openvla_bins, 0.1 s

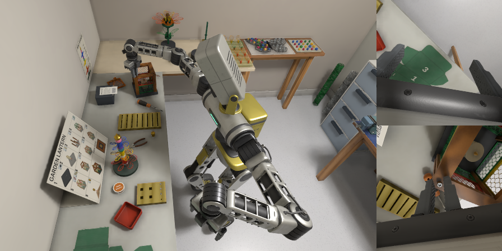R -351 -334 1503, -5 65 75, 53 -62 57, 16. L 57 324 763, -6 65 76, 66 60 -46, 110. Base. Camera 1925, 5 -65 -76

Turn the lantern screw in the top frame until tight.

128 129 129 128 128 128 36 128 128 128 128 128 128 255 128 128 128
